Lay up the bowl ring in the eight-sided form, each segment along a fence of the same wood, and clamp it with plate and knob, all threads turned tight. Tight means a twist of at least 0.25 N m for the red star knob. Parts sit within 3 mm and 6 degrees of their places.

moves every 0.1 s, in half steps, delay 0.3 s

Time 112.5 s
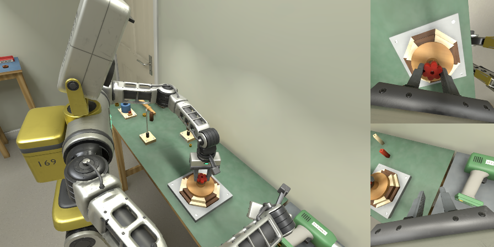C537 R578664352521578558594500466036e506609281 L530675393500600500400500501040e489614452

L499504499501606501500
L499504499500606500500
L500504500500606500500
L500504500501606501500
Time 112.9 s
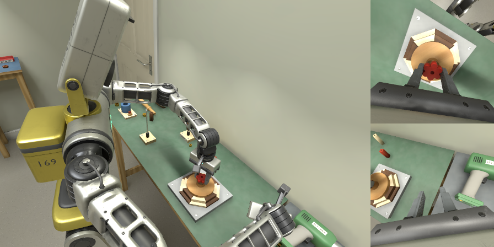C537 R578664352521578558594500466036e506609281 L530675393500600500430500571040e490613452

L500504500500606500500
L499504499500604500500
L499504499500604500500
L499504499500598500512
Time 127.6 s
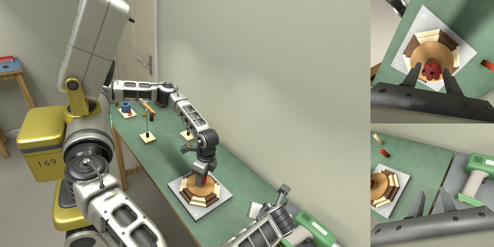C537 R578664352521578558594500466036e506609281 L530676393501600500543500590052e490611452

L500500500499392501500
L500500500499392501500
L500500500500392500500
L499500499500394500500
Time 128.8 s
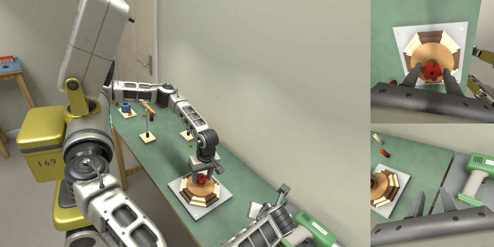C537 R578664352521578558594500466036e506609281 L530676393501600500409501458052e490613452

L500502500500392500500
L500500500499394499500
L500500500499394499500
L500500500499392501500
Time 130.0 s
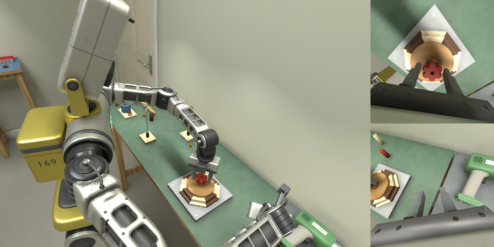C537 R578664352521578558594500466036e506610281 L530676393501600500596499473052e489618452

hold
L500500500500500500476
hold
hold
hold
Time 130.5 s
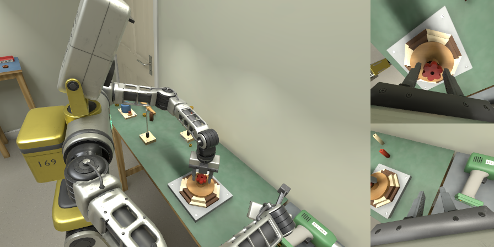C537 R578664352521578558594500466036e506610281 L530676393501600500599499483052e489618452

L500500500500526500500
L500500500500570500500
L500500500500598500500
L500500500500606500500
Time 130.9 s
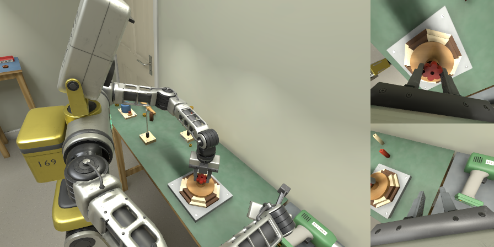C537 R578664352521578558594500466036e506610281 L530676393501600500599499483040e489618452

L500500500500606500500
L500500500501606499500
L500500500501608499500
L500500500501608499500
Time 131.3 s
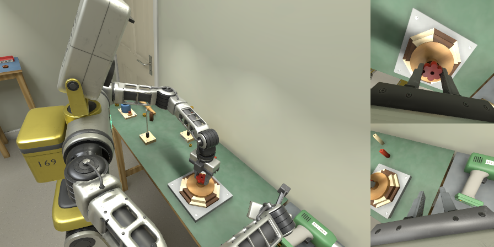C537 R578664352521578558594500466036e506610281 L530677393500600499568499427040e489617452

L500500500501608499500
L500500500501608499500
L500500500501608499500
L500500500501608499500
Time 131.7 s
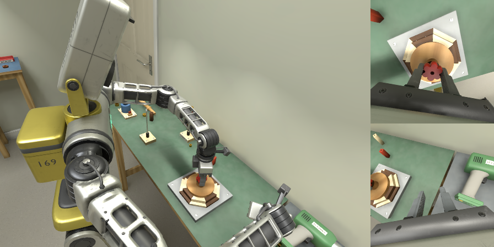C537 R578664352521578558594500466036e506610281 L530677393500600499493499400040e489615452

L500500500501608499500
L500500500501608499500
L500500500500608497500
L500500500500608497500
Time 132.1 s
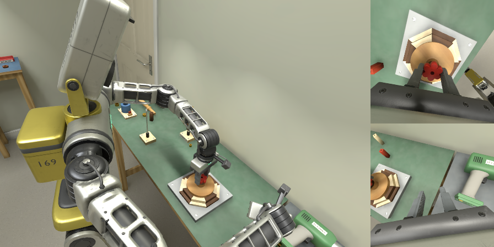C537 R578664352521578558594500466036e506610281 L530677393500600500422499437040e489614452

L499500499500608497500
L499500499500608497500
L499500499500608497500
L499500499500608497500
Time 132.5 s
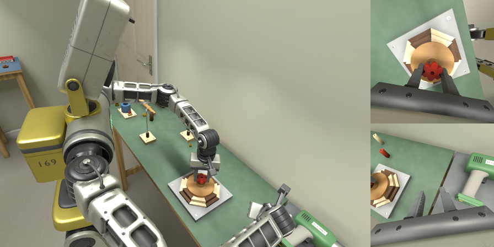C537 R578665352521578558594500466036e506610281 L530677393500600500401500514040e490613452

L499500499499608499500
L499500499499608499500
L499500499499608499500
L499500499499608499500
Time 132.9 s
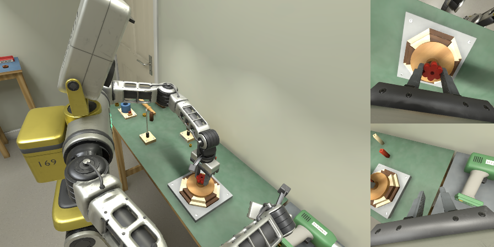C537 R578665352521578558594500466036e506610281 L530677393500600501443500582040e490612452

L499500499499608499500
L499500499499606499500
L499500499500582500512
L500500500500540500500
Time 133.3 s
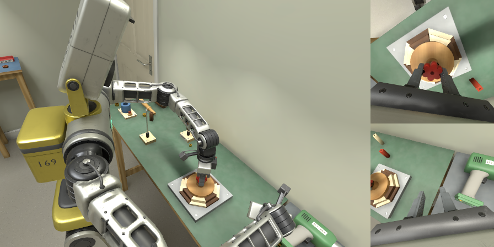C537 R578665352521578558594500466036e506610281 L530677393501600500521500598040e490612452

L500500500
hold
L500500500499476499500
L500500500499432499500
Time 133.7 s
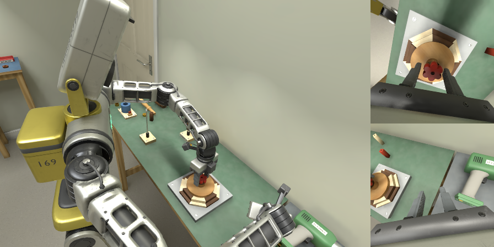C537 R578664352521578558594500466036e506610281 L530677392500600500572499570052e490611452

L500500500500402500500
L500500500499394501500
L500500500499394501500
L500500503500394500500
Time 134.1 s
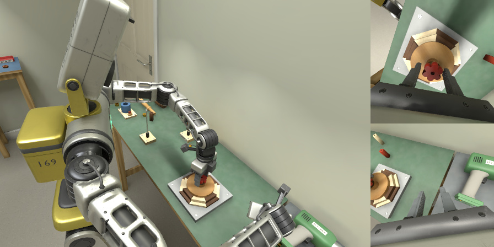C537 R578664352521578558594500466036e506610281 L530677392501600500553500585052e490612452

L500500500500392500500
L500500500500392500500
L500500500500394500500
L500500500499394499500
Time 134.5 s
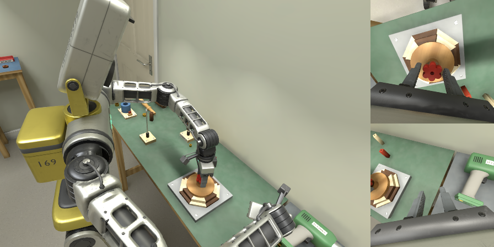C537 R578664352521578558594500466036e506610281 L530677393501600500475500597052e490612452

L500500500499394499500
L500500500499394501500
L500500500499392501500
L499500499500392500500
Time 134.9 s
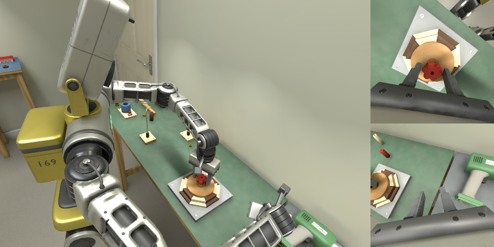C537 R578664352521578558594500466036e506610281 L530677393501600500412501548052e490613452

L500500500500394500500e497510503
L500500500500394500500
L500500500500394500500
L500500500500394500500
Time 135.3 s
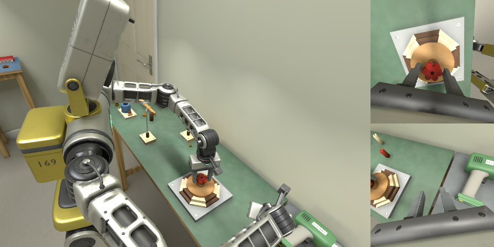C537 R578664352521578558594500466036e506610281 L530677393500600500405500469052e490613452

L500502500500394500500
L500502500500392500500
L500500500500392500500
L500498500500394500500
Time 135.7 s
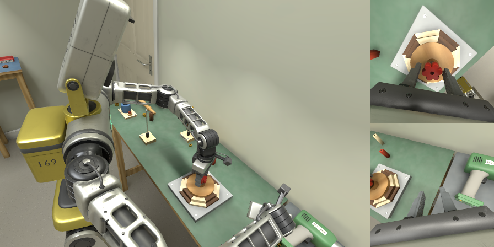C537 R578664352521578558594500466036e506610281 L530677393500600500457500410052e489615452

L500500500500394500500
L500500500500394500500
L500500500500394500500
L500500500499394499500
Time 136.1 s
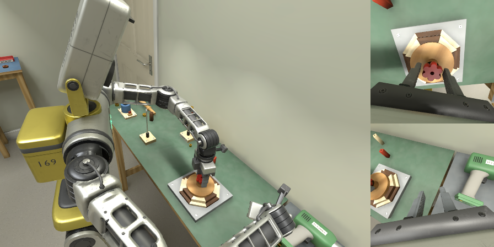C537 R578664352521578558594500466036e506610281 L530677393500600500537500407052e489616452

L500500500499416499500
L500500500500460500500
hold
hold
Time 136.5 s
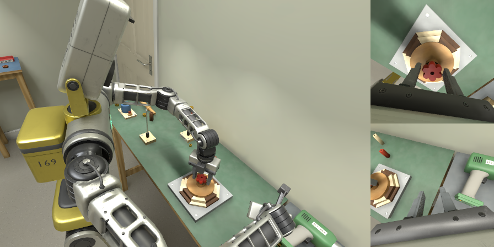C537 R578664352521578558594500466036e506610281 L530677393501600500593499462052e489618452

hold
L500500500500500500476
hold
hold
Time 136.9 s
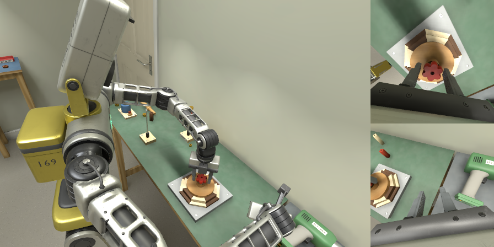C537 R578664352521578558594500466036e506610281 L530677393501600500598499479052e489618452

hold
L500500500500524500500
L500500500500566500500
L500500500500594500500
L500500500500602500500
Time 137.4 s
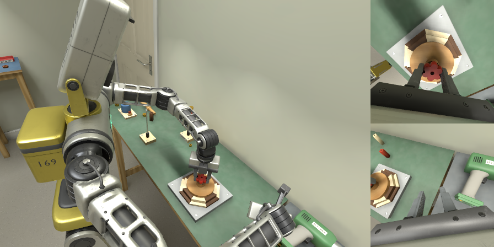C537 R578664352521578558594500466036e506610281 L530677393501600500598499480040e489618452

L500500500500602500500
L500500500501604499500
L500500500501604499500
L500500500501604499500
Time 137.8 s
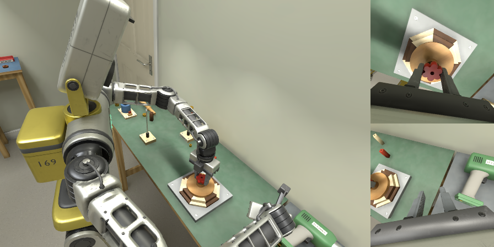C537 R578664352521578558594500466036e506610281 L530677393501600499568499426040e489617452

L500500500501604499500
L500500500501602499500
L500500500501602499500
L500500500501604499500
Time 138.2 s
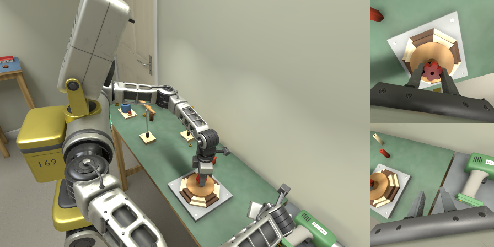C537 R578664352521578558594500466036e506610281 L530677393500600499495499400040e489615452

L500500500501604499500
L500500500500604497500
L500500500500604497500
L500500500500604497500
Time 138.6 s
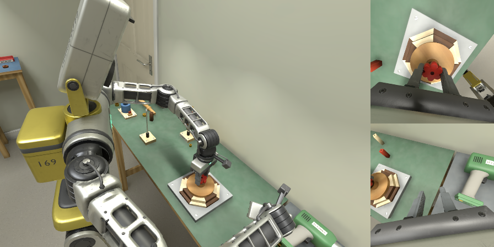C537 R578664352521578558594500466036e506610281 L530677393500600499426499433040e489614452

L500500500500604497500
L500500500500604497500
L500500500500596497500
L500500500500586497500
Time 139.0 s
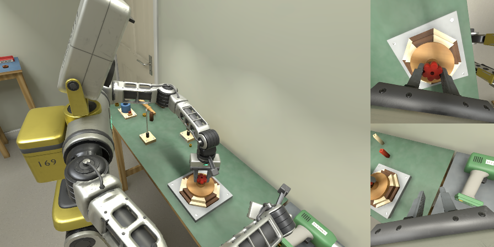C537 R578665352521578558594500466036e506610281 L530677393500600500400500506040e490613452

L500500500500574497500
L500500500498564496500
L500500500498556496500
L500500500499548499500
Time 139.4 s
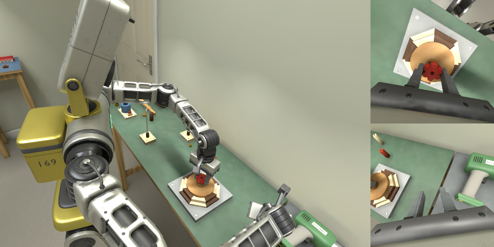C537 R578665352521578558594500466036e506610281 L530677393500600500429500571040e490613452

L500500500499542499500
L500500500499536499500
L500500500499528499500
hold
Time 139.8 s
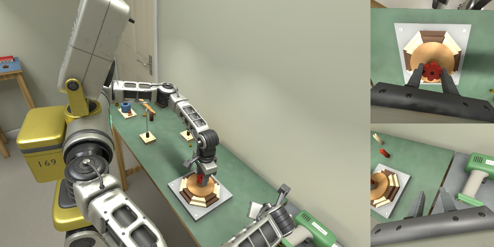C537 R578664352521578558594500466036e506610281 L530677393501600500463500593040e490612452

hold
L500500500500506500514
hold
hold
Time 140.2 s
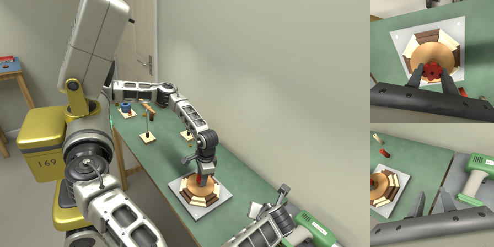C537 R578664352521578558594500466036e506610281 L530677393501600500479500598040e490612452

hold
hold
hold
L497476500
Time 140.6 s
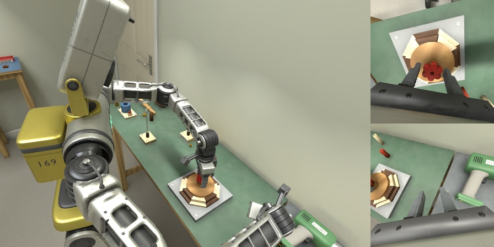C537 R578664352521578558594500466036e506610281 L530677393501600500481500598054e490612452

L496450502500500500516
L490428505
L482416508
L472412512
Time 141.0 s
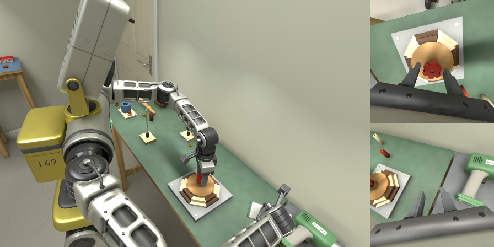C537 R578665352521578558594500466036e506610281 L530673393501600500481500598054e490611452

L458418516
L441432522
L429448529
L419466534
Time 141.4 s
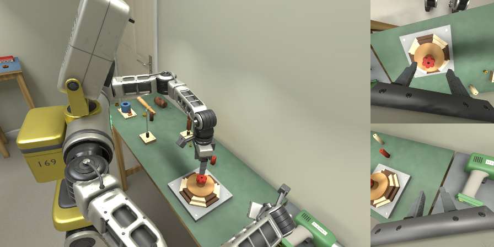C537 R578664352521578559594500466036e506610281 L525655395501600500481500598070e489602457

L420482532
L450494519
L483500506
hold
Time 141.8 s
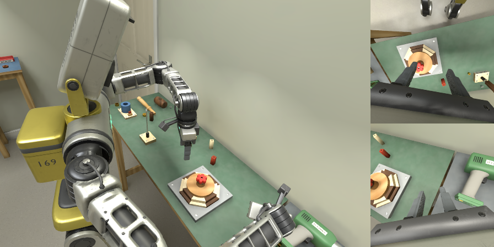C537 R578664352521578559594500466036e506610281 L509645401502600500481501598070e484595468

hold
hold
hold
hold
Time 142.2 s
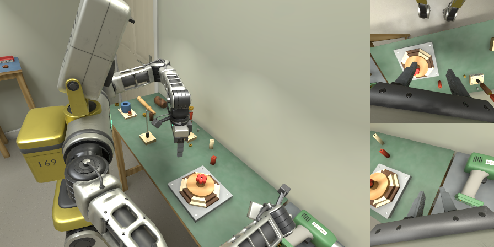C537 R578665352521578559594500466036e506610281 L504644403501600500481500598070e482595472

hold
hold
hold
hold
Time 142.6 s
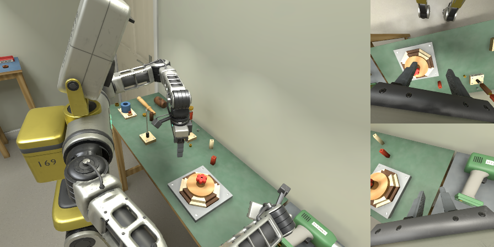C537 R578664352521578558594500466036e506610281 L504644403501600500481500598070e482595472

hold
hold
hold
hold
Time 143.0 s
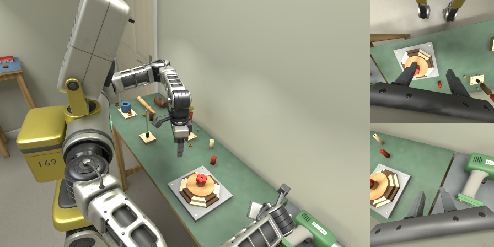C537 R578664352521578558594500466036e506610281 L504644403501600500481500598070e482595472

done
